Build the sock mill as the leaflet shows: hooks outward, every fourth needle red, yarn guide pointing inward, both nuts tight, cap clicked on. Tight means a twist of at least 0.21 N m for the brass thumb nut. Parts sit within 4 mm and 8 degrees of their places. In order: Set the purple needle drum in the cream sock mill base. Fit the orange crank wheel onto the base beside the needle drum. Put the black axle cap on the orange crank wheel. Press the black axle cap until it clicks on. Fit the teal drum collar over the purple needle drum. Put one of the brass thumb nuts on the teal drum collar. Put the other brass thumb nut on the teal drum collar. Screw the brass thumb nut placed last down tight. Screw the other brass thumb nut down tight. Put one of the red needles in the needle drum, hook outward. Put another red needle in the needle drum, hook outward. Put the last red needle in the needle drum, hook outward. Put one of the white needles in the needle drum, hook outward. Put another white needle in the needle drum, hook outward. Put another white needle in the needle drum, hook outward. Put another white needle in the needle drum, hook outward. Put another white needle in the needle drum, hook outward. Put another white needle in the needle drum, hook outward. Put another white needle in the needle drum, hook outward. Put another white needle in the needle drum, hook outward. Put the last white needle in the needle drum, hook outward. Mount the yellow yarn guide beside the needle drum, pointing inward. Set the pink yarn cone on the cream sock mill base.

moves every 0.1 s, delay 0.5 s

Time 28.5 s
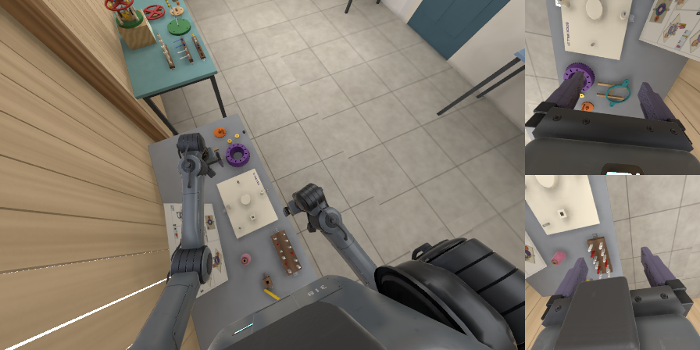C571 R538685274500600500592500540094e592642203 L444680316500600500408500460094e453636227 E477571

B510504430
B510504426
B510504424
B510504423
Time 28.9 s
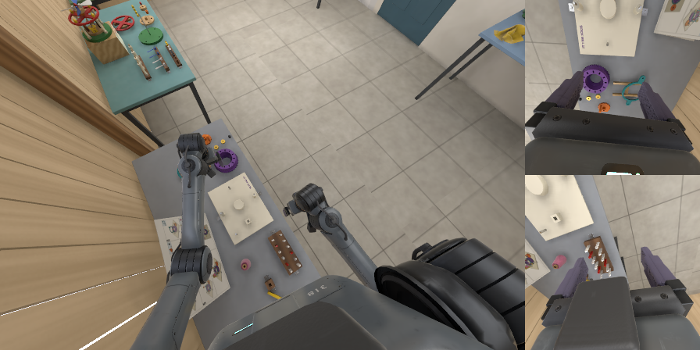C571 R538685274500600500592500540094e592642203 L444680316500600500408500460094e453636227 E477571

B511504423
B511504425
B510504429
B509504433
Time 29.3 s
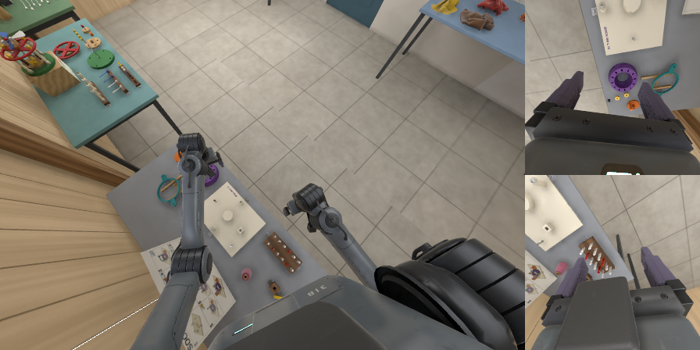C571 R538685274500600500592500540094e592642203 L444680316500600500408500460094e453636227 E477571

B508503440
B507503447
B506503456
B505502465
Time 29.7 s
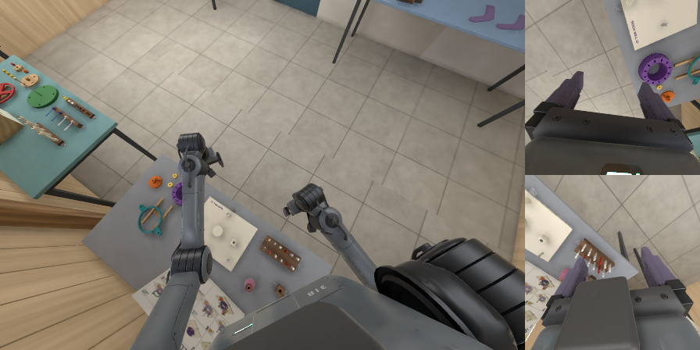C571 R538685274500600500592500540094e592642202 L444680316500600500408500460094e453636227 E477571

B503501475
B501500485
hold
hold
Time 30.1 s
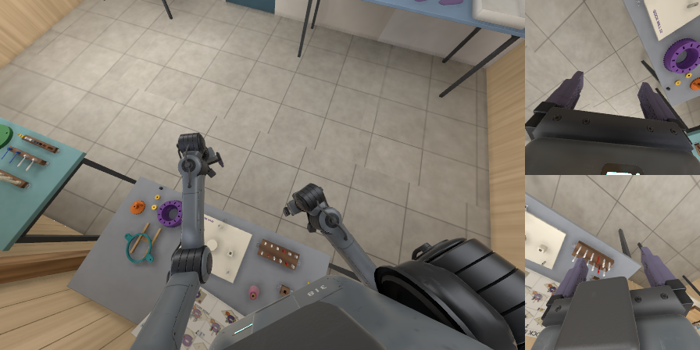C571 R538685274500600500592500540094e592642202 L444680316500600500408500460094e453636227 E477571

hold
hold
hold
hold
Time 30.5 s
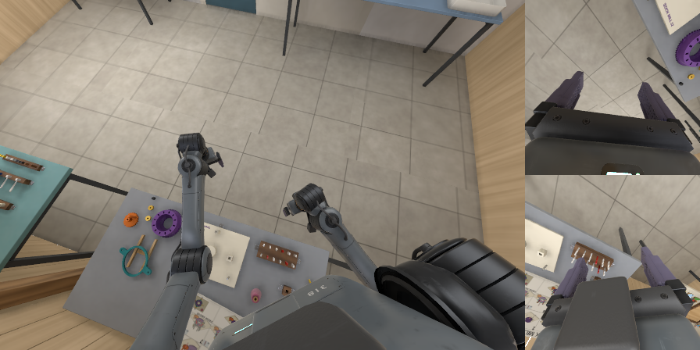C571 R538685274500600500592500540094e592642203 L444680316500600500408500460094e453636227 E477571

R500504500e500504500 L500504500e500504500
R500509500e500509500 L500509500e500509500
R500514500e500514500 L500514500e500514500
R500518500e500518500 L500518500e500518500
R500523500e500520499 L500523500e500521500
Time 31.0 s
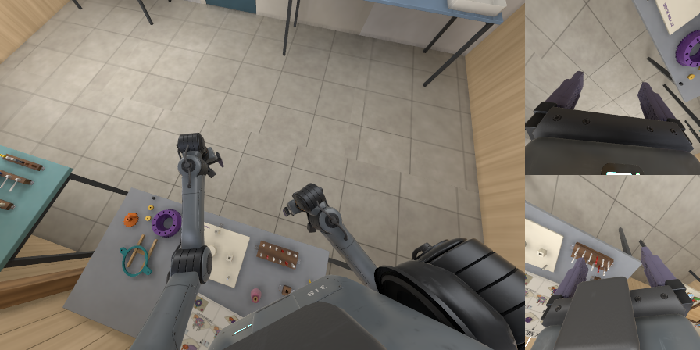C571 R538685274500600500592500540094e592642203 L444680316500600500408500460094e453636227 E477571

R500525500e500520499 L500525500e500521499
R500522500e500520500 L500522500e500520500
R500519500e500520500 L500520500e500520500
R500519500e500520500 L500520500e500520500
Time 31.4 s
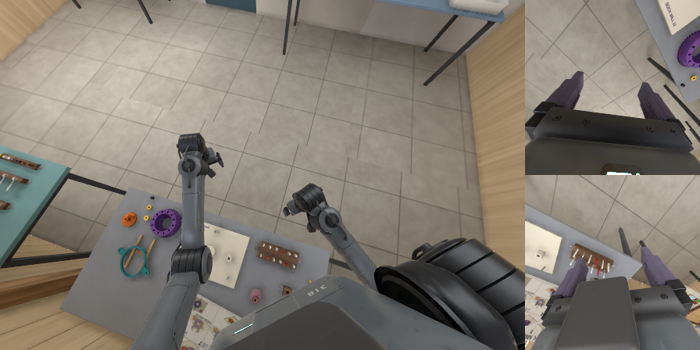C571 R538686274500600500592500540094e592642203 L444681316500600500408500460094e453636227 E477571

R500520500e500520500 L500520500e500520500
R500521500e500520500 L500521500e500520500
R500520500e500520500 L500519500e500520500
R500520500e500520500 L500519500e500520500
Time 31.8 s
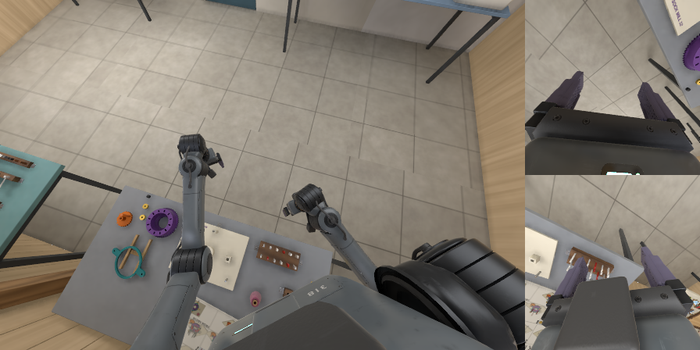C571 R538687274500600500592500540094e592642202 L444682316500600500408500460094e453636227 E477571

R500520500e500520500 L500520500e500520500
R500519500e500520500 L500519500e500520500
R500519500e500520500 L500519500e500520500
R500520500e500520500 L500521500e500520500
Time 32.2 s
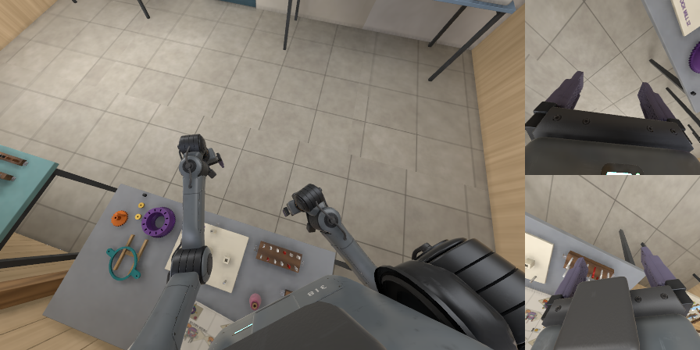C571 R538687274500600500592500540094e592642202 L444682316500600500408500460094e453636227 E477571

R500520500e500520500 L500520500e500520500
R500519500e500520500 L500519500e500520500
R500520500e500520500 L499520500e500520500
R500520500e500520500 L500520500e500520500
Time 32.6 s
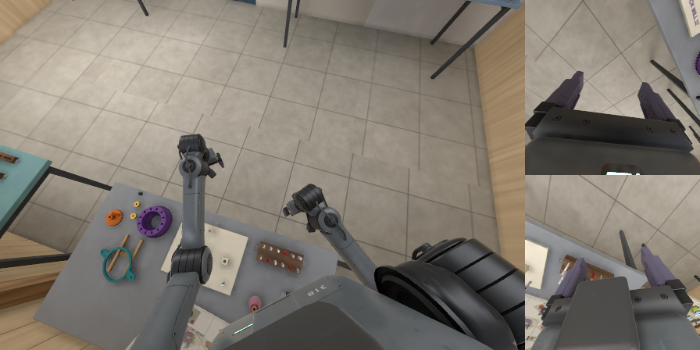C571 R538687274500600500592500540094e592642202 L444682316500600500408500460094e453636227 E477571

R500519500e500520500 L500519500e500520500
R500515500e500520501 L500515500e500520500
R500510500e500517501 L500510500e500516501
R500505500e500509500 L500505500e500508501
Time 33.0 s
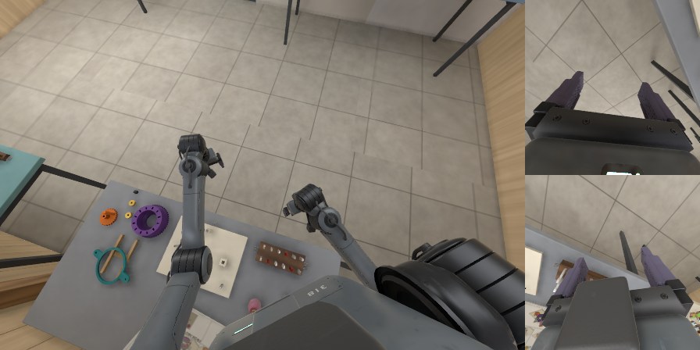C571 R538687274500600500592500540094e592642202 L444682316500600500408500460094e453636227 E477571

hold
hold
hold
hold
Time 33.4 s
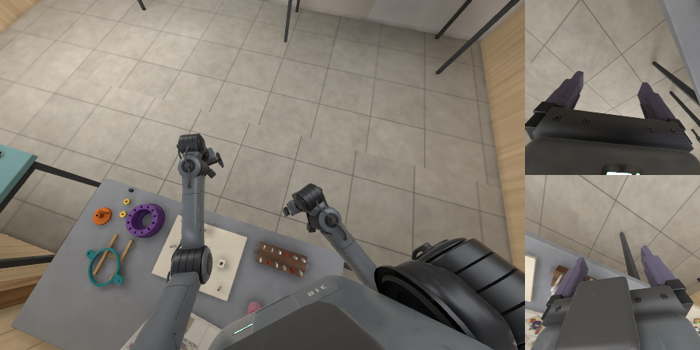C571 R538685274500600500592500540094e592642203 L444680316500600500408500460094e453636227 E477571

L487502494500493500500
L472505487500486500500
L458507480500480500500
L451508477500476500460
L448508476500475500460
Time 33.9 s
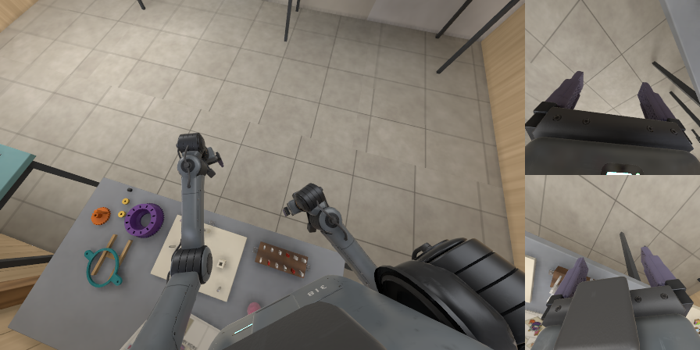C571 R538685274500600500592500540094e592642203 L444680316500600500408500460094e453636227 E477571

L447508475500474500460
L446508475500474500500
L446508475500474501460
L447508476499474501470
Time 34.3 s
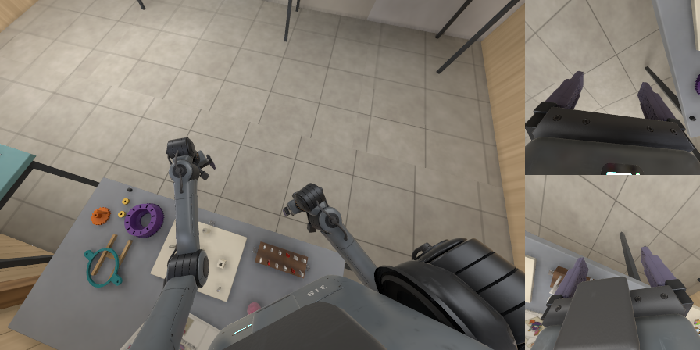C571 R538685274500600500592500540094e592642203 L430682310500600500421500439094e448639221 E477571

L447508476500474500500
L447508476500474500500
L447509475500474500500
L447508476500474501500
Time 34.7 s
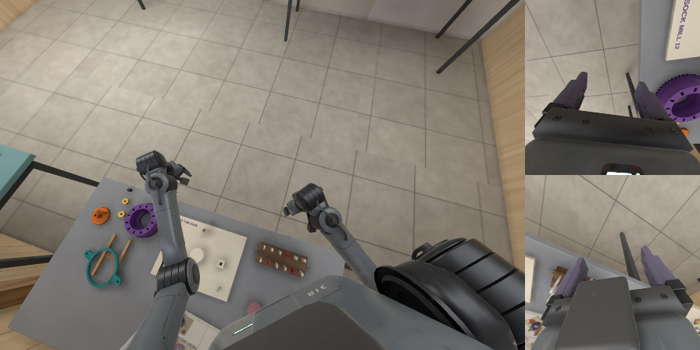C571 R538685274500600500592500540094e592642203 L407686299500600500451501413067e441641215 E477571

L450508477500475501500
L462512482500481501500
L477515489500489500500
L490511495499495500500
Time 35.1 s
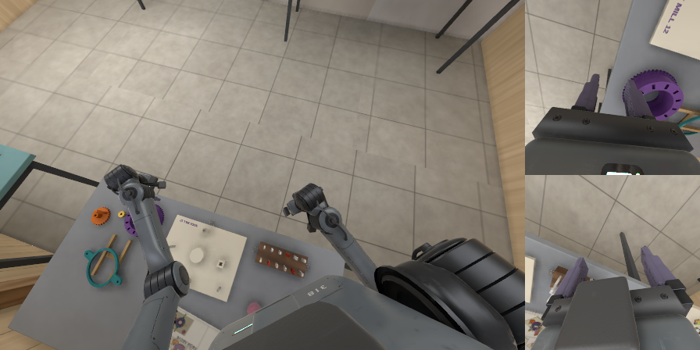C571 R538685274500600500592500540094e592642203 L383689287501600500489500401044e433639214 E477571

hold
hold
hold
hold
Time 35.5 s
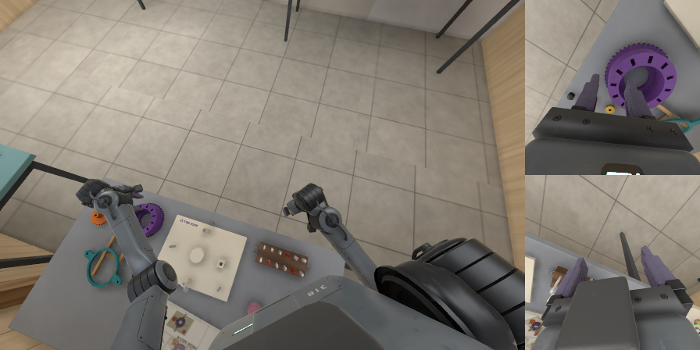C571 R538685274500600500592500540094e592642203 L364694278500600500522500403044e427636216 E477571

hold
L500510500501500500500
L500521499
L501525498
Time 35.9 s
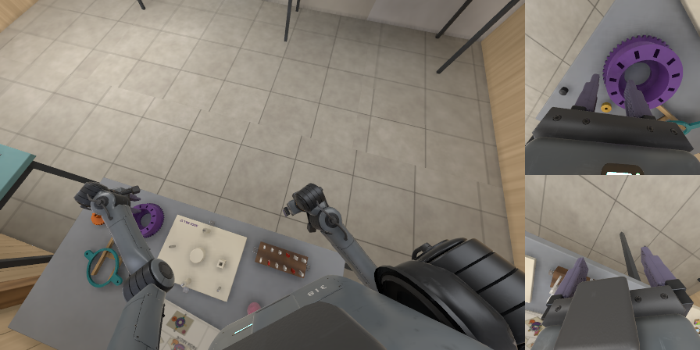C571 R538685274500600500592500540094e592642203 L362696278500600500525500403044e426635216 E477571

L500522499
L500513500
hold
hold
L500500500500500500460
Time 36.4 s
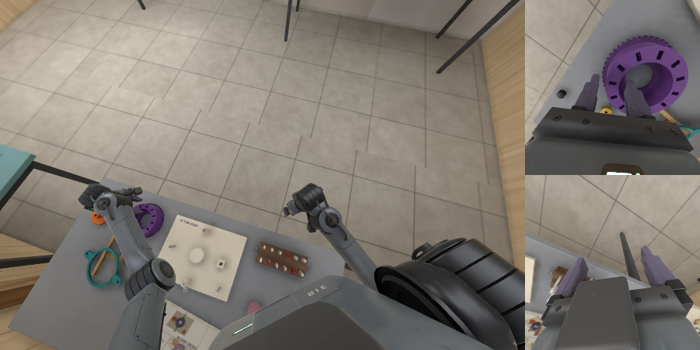C571 R538685274500600500592500540094e592642203 L362702277500600500525500403044e427635217 E477571

L500500500500500500460
L500500500500500500460
hold
L500500500500500500461
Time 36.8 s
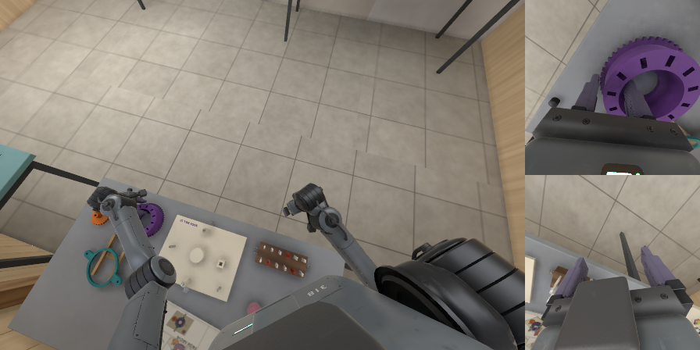C571 R538685274500600500592500540094e592642203 L362707277500600500525500403044e427635218 E477571

hold
hold
hold
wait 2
L502486499
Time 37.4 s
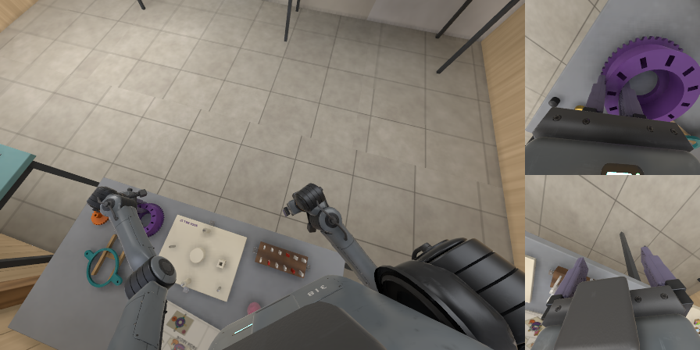C571 R538685274500600500592500540094e592642203 L362706277500600500525500403026e427635218 E477571

L505472497
L514467490
L526469482
L540476474
L548482468
L550486466
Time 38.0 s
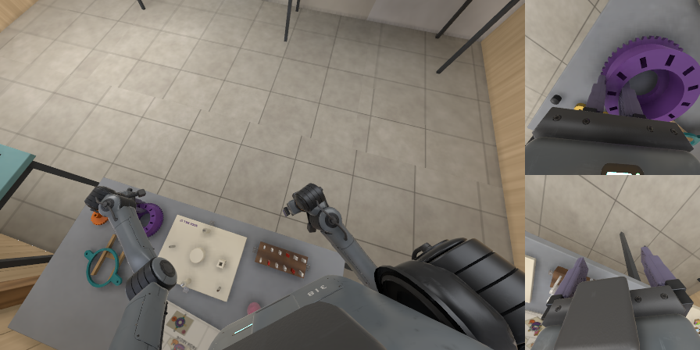C571 R538685274500600500592500540094e592642203 L363700277500600501525501403025e428637215 E477571

L550489466
L547493468
L544497471
L536506477
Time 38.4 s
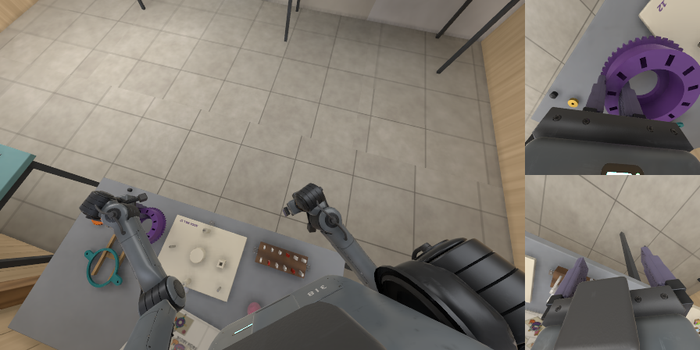C571 R538685274500600500592500540094e592642203 L379689266499600501525501403025e436645198 E477571

L526513482
L515511490499499500500
L509504494499495500500
L520497486499480500500
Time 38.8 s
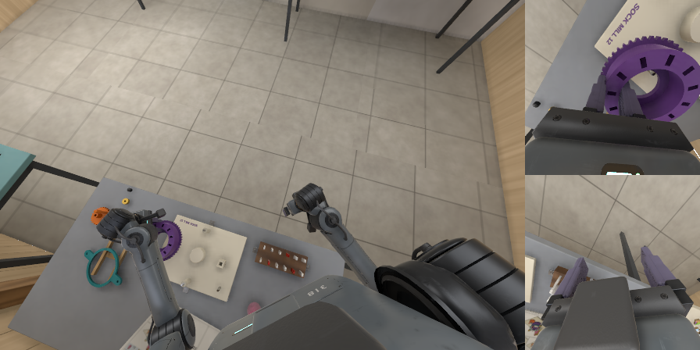C571 R538685274500600500592500540094e592642203 L401686252500600501525501403025e444649177 E477571

L535496476500466500500
L535506476500468500500
L524515483499478499500
L511512493499489499500
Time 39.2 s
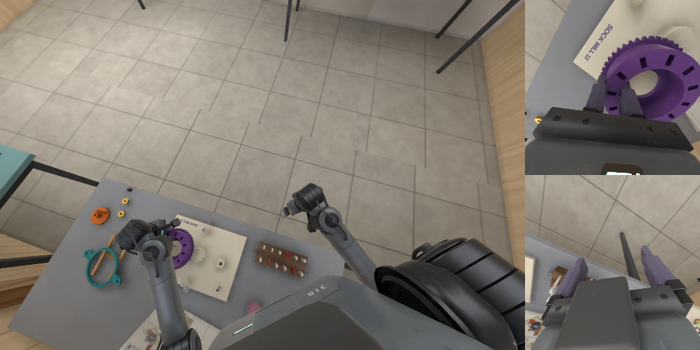C571 R538685274500600500592500540094e592642203 L409690247500600500528501404025e448648169 E477571

hold
hold
hold
L499502499
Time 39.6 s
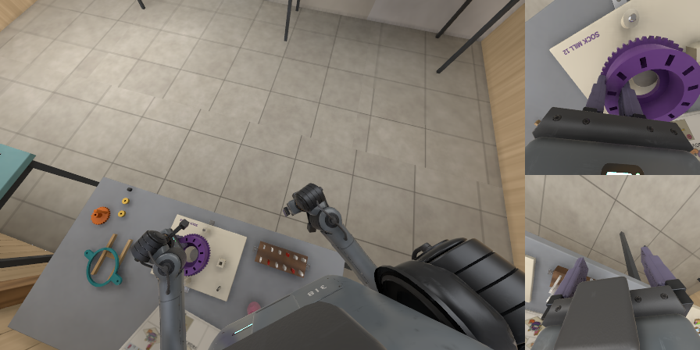C571 R538685274500600500592500540094e592642203 L422692238499600500566501425025e449646156 E477571

L499505498499501499500
L499504498
L499501500
L499503500
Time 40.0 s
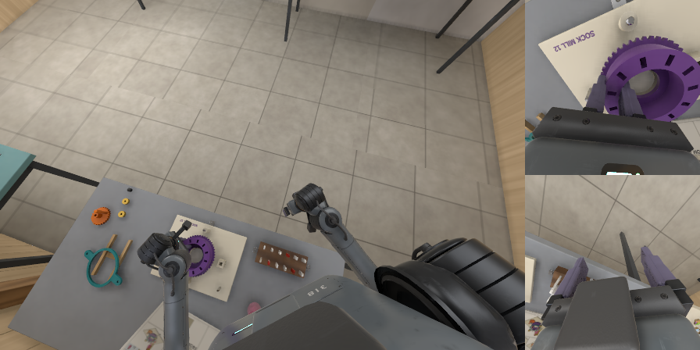C571 R538685274500600500592500540094e592642203 L423693237500600500568500427025e450646156 E477571

L500506500
L501510500500500500500
L500513500
L500514500
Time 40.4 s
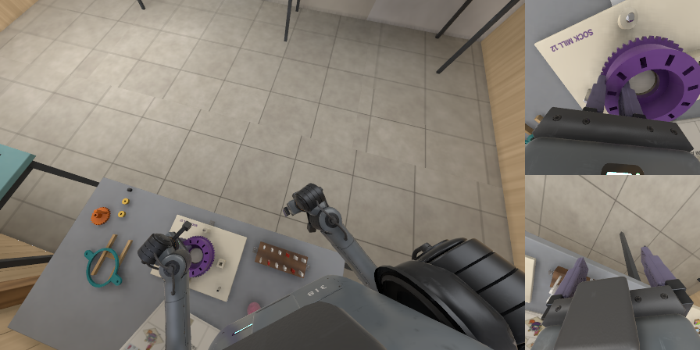C571 R538685274500600500592500540094e592642203 L423695237500600500568499427025e451646156 E477571

L500513500
L500508500
hold
hold
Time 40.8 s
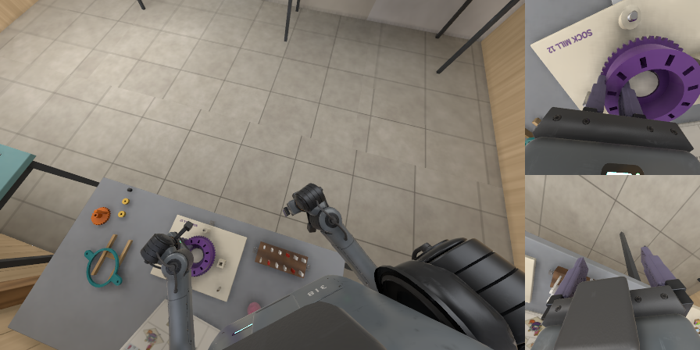C571 R538685274500600500592500540094e592642203 L423700237500600500568500426025e455647157 E477571

L500501500500500500510
L500501500500500500508
hold
hold
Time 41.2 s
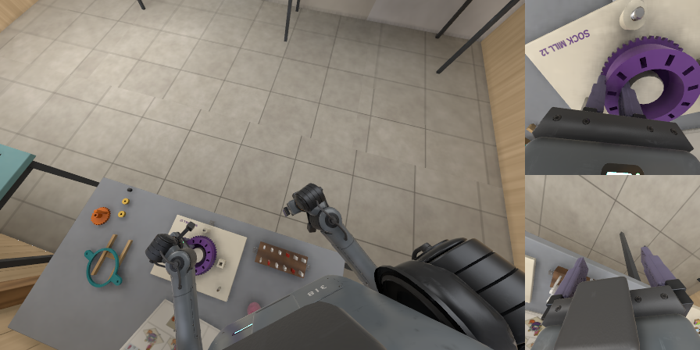C571 R538685274500600500592500540094e592642203 L423703237500600500568500426025e458647159 E477571

hold
hold
L500492500
L500478500
L491473493501497500500
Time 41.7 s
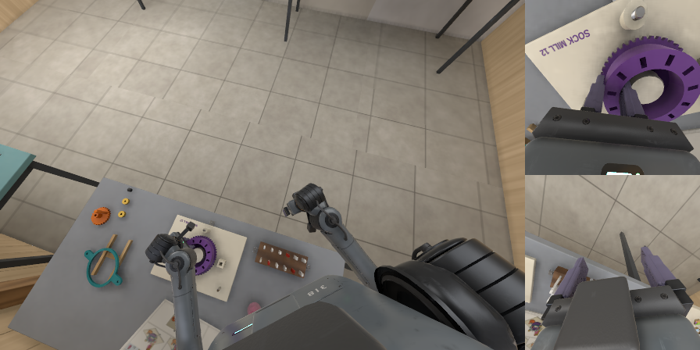C571 R538685274500600500592500540094e592642203 L423704237500600500568500426035e459647159 E477571

L476477483502493501500
L464484474503489501500
L455492469505486501500
L452497466505484502507
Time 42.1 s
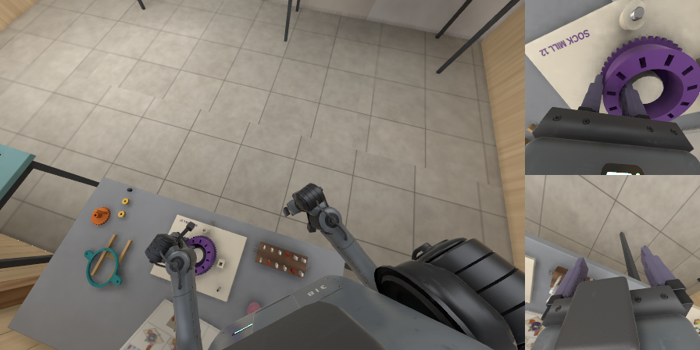C571 R538685274500600500592500540094e592642203 L423701237500600500568500426033e455646157 E477571

L451498465505484502500
L450498465505484501500
L450498465505484501500
L451498466505485501500
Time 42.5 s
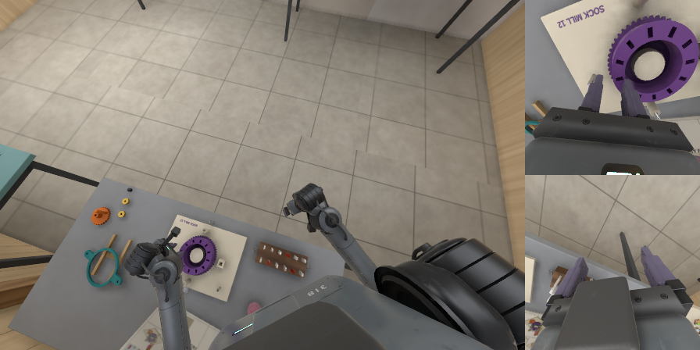C571 R538685274500600500592500540094e592642203 L411692229499600504576504436033e459646155 E477571

L452498465505485501500
L457498469505486500500
L465498476504489500500
L478499486502493500500
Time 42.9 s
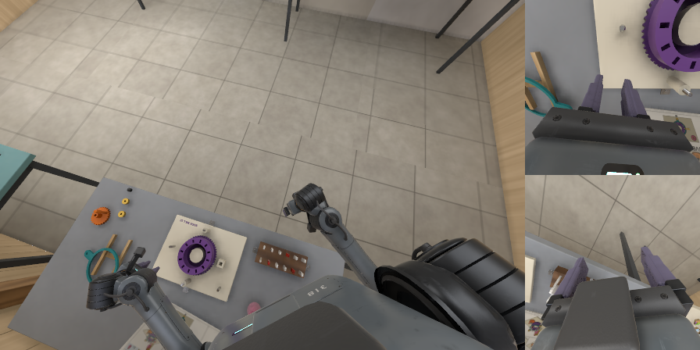C571 R538685274500600500592500540094e592642203 L389691213495599512590509457037e465649168 E477571

L491500494
hold
hold
hold
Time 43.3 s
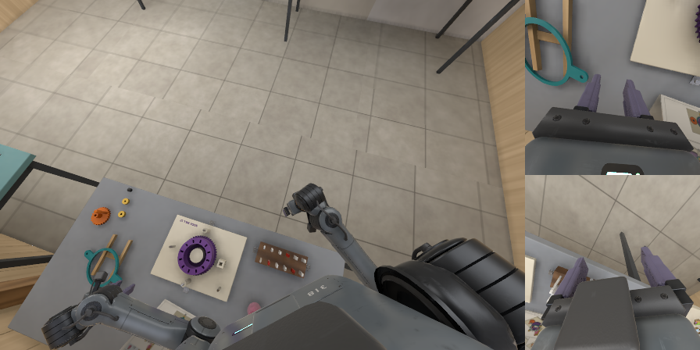C571 R538685274500600500592500540094e592642203 L369690198492598519597512478040e455650181 E477571

B501500497
B502499486
B504497471
B505495457
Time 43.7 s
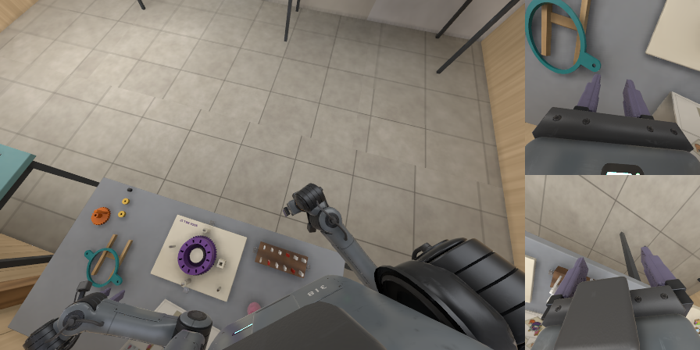C571 R538685274500600500592500540094e592642203 L366689196491598520598512482040e453650181 E477571

B507494446
B509494437
B510494432
B510494430
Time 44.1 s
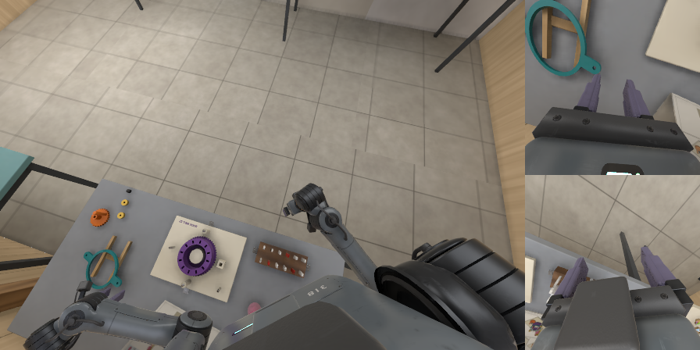C571 R538685274500600500592500540094e592642202 L365689196491598519598513482040e453650183 E477571

B510494431
B510495436
B509496445
B507496456
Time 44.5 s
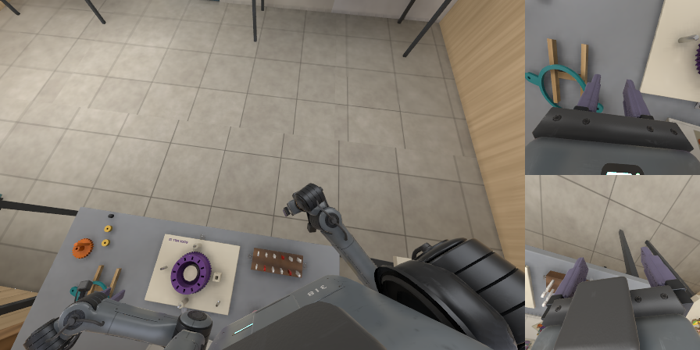C571 R538685274500600500592500540094e592642201 L366689196491598519598512482040e453650184 E477571

B504497469
B502499483
hold
hold
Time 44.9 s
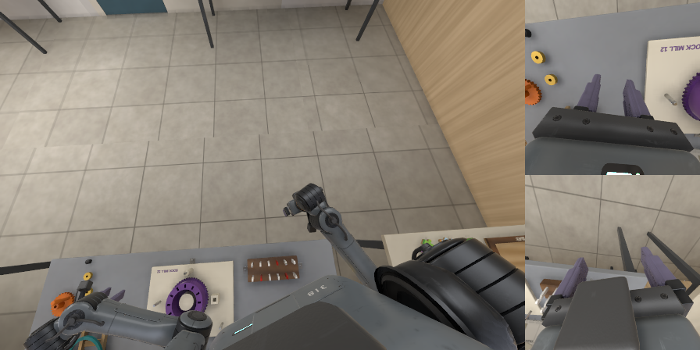C571 R538685274500600500592500540094e592642201 L366690196491598519598512482040e453650183 E477571

hold
hold
hold
hold
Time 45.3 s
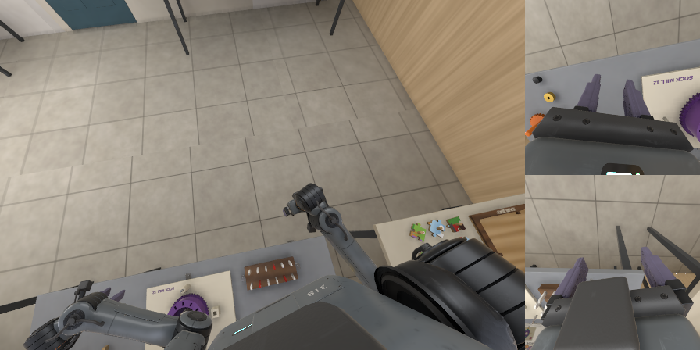C571 R538685274500600500592500540094e592642203 L366690196491598519598512482040e453650181 E477571

E506500
E522499
E548499
E577498
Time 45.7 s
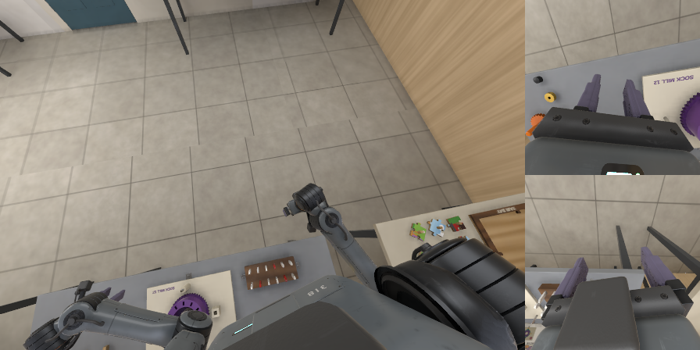C571 R538685274500600500592500540094e592642203 L366689196491598519598513482040e453650181 E477571

E605497
E629496
E647496
E660496
E665496
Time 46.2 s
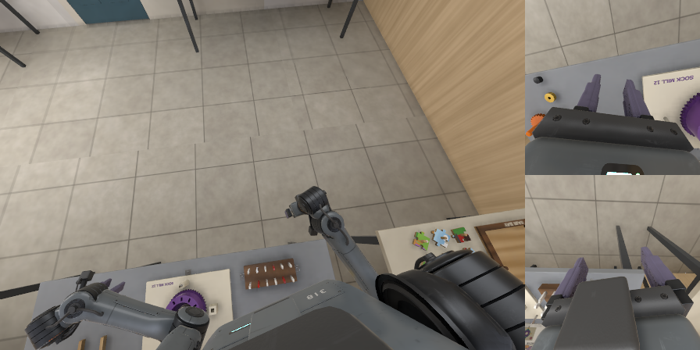C571 R543685269500600500596500528094e588642192 L362690213493598520595513470040e447650188 E484571

E662496
E653496
E637496
E615497
